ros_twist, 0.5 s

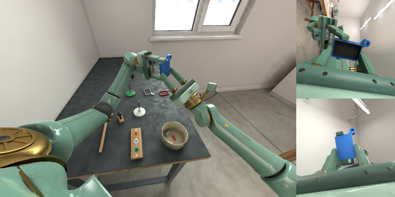R 551 181 272, 12 85 51, 97 -21 12, 44. L 545 200 284, -22 -97 11, -9 13 99, 64. Camera 217 47 450, 63 42 -65, 56 -83 0

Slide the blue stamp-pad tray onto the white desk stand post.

right_twist: {linear: {x: -0.001, y: 0.001, z: 0.000}, angular: {x: 0.01, y: -0.01, z: 0.00}}
right_gripper: {position: 0.071}
left_twist: {linear: {x: 0.000, y: 0.000, z: 0.000}, angular: {x: 0.00, y: 0.00, z: 0.00}}
left_gripper: {position: 0.054}
